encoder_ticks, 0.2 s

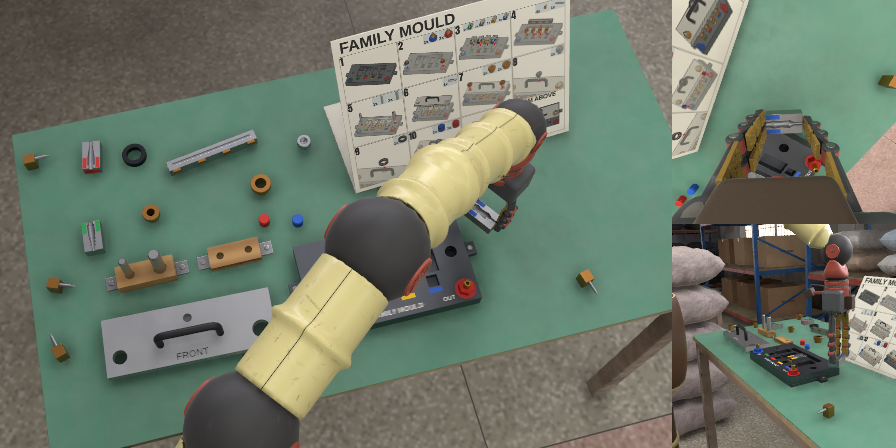R joints 71 50 21 58 0 51 5, 276 -712 88, 1 0 -100, -97 -24 -1, 55. Torso joints 284. Base. Camera -99 -149 1433, 33 -23 -91, -56 -83 1
2857,2616,2283,2706,2053,2629,2101,55,284,0,0,2048

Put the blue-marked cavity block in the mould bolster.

2852,2582,2303,2744,2054,2607,1833,46,284,0,0,2048
